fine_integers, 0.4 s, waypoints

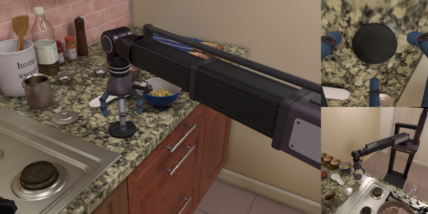R 817 -280 53, 0 0 -100, 43 90 0, 106, tips 0 -61 146, 53 30 147, -52 30 147. Camera 299 458 619, 40 -76 -51, -89 -47 0
81710,-27952,5298,-6968,-30592,13,10582,0,-6139,14649,5289,3036,14685,-5230,3014,14690

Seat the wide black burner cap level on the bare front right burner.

81708,-27952,3792,-6967,-30590,15,10614,0,-6184,14677,5249,3020,14682,-5224,3051,14679
